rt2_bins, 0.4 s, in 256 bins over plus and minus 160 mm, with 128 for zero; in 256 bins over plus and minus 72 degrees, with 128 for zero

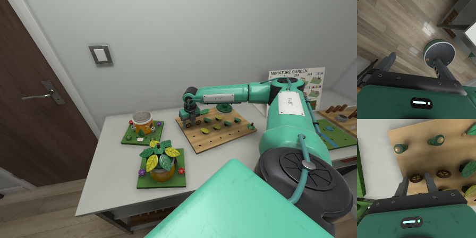R 523 -445 38, 0 0 -100, -26 -97 0, 46. L 359 502 314, 0 0 -100, 0 -100 0, 110. Base. Head -38 42. Camera 119 -51 600, 58 -46 -67, -61 -79 0

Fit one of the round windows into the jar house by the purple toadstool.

0 128 129 128 128 128 128 200 128 128 128 128 128 128 0 128 128 128 128 128
